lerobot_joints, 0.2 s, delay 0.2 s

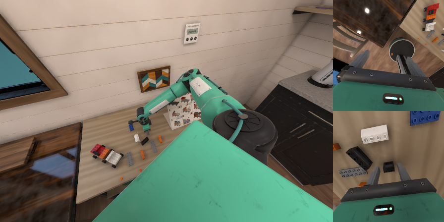R joints 72 44 -114 91 -108 55 -11, 541 -279 38, 0 -1 -100, 93 -38 1, 52. L joints 143 78 -122 129 110 -99 50, 391 374 500, 0 0 -100, 0 -100 0, 110. Torso joints 773. Base. Head -46 49. Camera 110 -55 798, 46 -47 -75, -72 -70 0
{"right_j1.pos": 71.6, "right_j2.pos": 43.8, "right_j3.pos": -113.9, "right_j4.pos": 91.2, "right_j5.pos": -108.0, "right_j6.pos": 55.0, "right_j7.pos": -11.5, "right_grip.pos": 47, "left_j1.pos": 143.4, "left_j2.pos": 78.3, "left_j3.pos": -122.2, "left_j4.pos": 129.2, "left_j5.pos": 110.4, "left_j6.pos": -99.5, "left_j7.pos": 49.7, "left_grip.pos": 100, "t1.pos": 772.5, "forward.pos": 0.0, "left.pos": 0.0, "turn_left.pos": 0.0, "pan.pos": -45.9, "tilt.pos": 48.6}

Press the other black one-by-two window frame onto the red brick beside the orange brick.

{"right_j1.pos": 71.6, "right_j2.pos": 43.7, "right_j3.pos": -113.9, "right_j4.pos": 91.1, "right_j5.pos": -107.9, "right_j6.pos": 55.0, "right_j7.pos": -11.6, "right_grip.pos": 16, "left_j1.pos": 143.4, "left_j2.pos": 78.3, "left_j3.pos": -122.2, "left_j4.pos": 129.2, "left_j5.pos": 110.4, "left_j6.pos": -99.5, "left_j7.pos": 49.7, "left_grip.pos": 100, "t1.pos": 772.5, "forward.pos": 0.0, "left.pos": 0.0, "turn_left.pos": 0.0, "pan.pos": -45.8, "tilt.pos": 48.6}
